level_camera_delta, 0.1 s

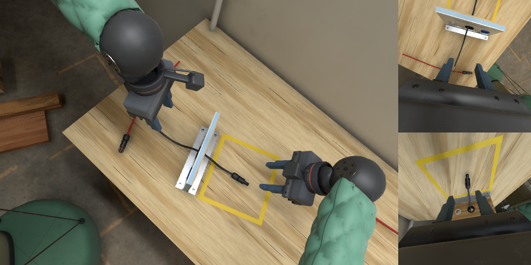R 257 612 116, -44 88 18, -37 0 -93, 48. L -13 509 224, 19 98 -7, -37 0 -93, 50. Camera 717, 12 93 34, 99 -13 0

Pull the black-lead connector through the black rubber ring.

R507470497498500495500 L500501500
